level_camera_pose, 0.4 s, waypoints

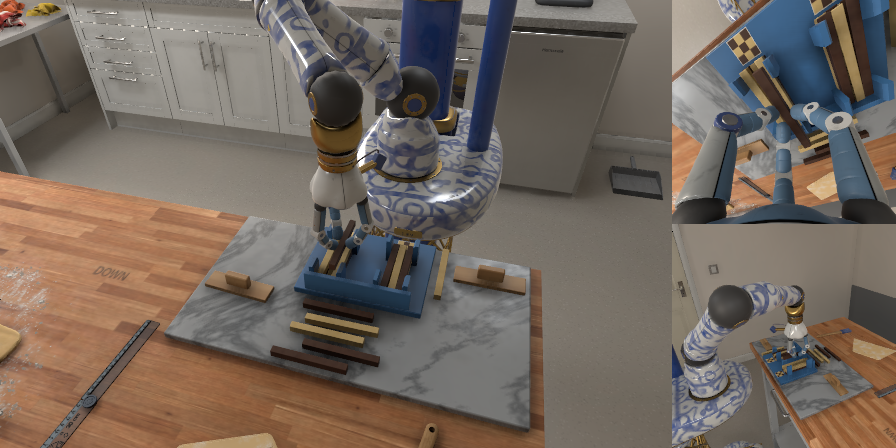R -7 531 620, 0 100 0, 21 -1 -98, 14, tips 0 -15 146, 15 9 146, -12 6 146. Base. Camera 625, -2 63 78, 100 3 0
R498633405500600500521499402014t500500500i500500500m500500500 B500500500

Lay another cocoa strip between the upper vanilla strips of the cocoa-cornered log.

R495633408500600500521500402012t500501500i497499499m502500499
